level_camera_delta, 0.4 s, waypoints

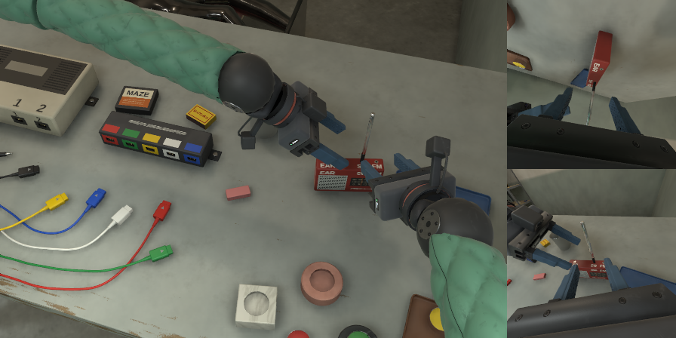R 191 657 490, -21 47 86, 97 0 24, 46. L 127 677 550, 74 68 -3, 4 0 100, 68. Camera 803, -2 80 59, 100 2 0

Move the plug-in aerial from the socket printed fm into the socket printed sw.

R503487487500500501500 L494482500499500501500
